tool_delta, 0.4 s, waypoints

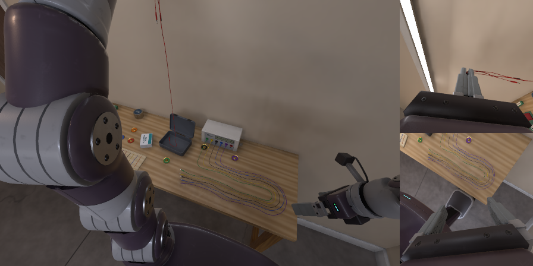R 306 487 181, -24 93 29, 93 13 35, 94. L -113 12 572, 4 7 100, 1 100 -7, 5. Base. Head 21 48. Camera 807, 0 74 67, 100 0 0

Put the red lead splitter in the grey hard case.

R501500500 L493532546496498500495 B500500500
